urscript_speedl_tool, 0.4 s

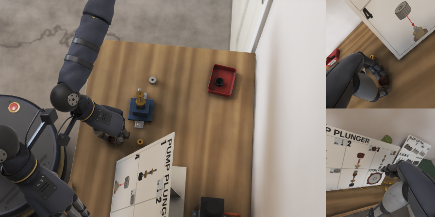R -192 1049 246, 0 100 0, 77 0 -64, 96, tips 15 -12 123, 21 106 124, 4 106 125, -13 107 122, -28 104 102. L -131 1344 492, 0 100 0, -98 0 20, 20, tips 15 -28 125, 24 -63 126, 7 -63 126, -10 -41 66, -21 -39 59. Base. Camera 1360, 1 92 40, 100 -1 0

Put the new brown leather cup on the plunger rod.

speedl(in_tool([0.000, 0.000, 0.000, 0.00, 0.00, 0.00]), a=5) # right
rq_move(0) # right
set_thumb([0.000, 0.000, 0.000]) # right
set_index([0.000, 0.000, 0.000]) # right
set_middle([0.000, 0.000, 0.000]) # right
set_ring([0.000, 0.000, 0.000]) # right
set_little([0.000, 0.000, 0.000]) # right
speedl(in_tool([-0.005, -0.003, -0.055, 0.00, 0.00, 0.00]), a=5) # left
rq_move(248) # left
set_thumb([0.000, -0.021, -0.008]) # left
set_index([-0.001, 0.014, -0.003]) # left
set_middle([-0.002, 0.014, -0.004]) # left
set_ring([0.000, 0.000, -0.009]) # left
set_little([0.002, 0.000, -0.009]) # left
set_base([0.000, 0.000, 0.000])
